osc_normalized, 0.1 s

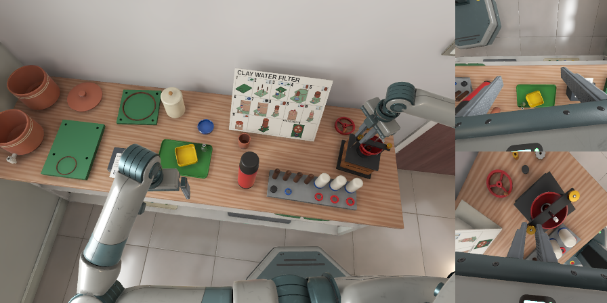R 606 -127 881, 0 0 -100, -93 -37 0, 19. L 363 563 994, 0 0 -100, 0 100 0, 128. Base. Camera 140 375 1827, 40 0 -92, -1 -100 0

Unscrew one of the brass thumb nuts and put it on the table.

[0.000, 0.000, 0.000, 0.003, 0.001, 0.329, 1.00, 0.000, 0.000, 0.000, 0.000, 0.000, 0.000, -1.00, 0.000, 0.000, 0.000]
